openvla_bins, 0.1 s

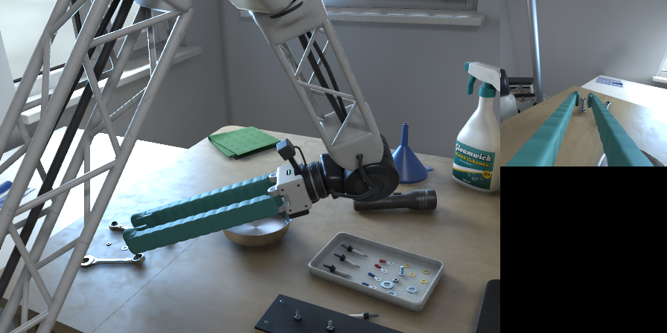R -193 116 944, -94 28 20, 7 -43 90, 28. Camera 569, -6 -90 -43

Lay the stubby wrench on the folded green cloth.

125 131 130 128 128 128 37
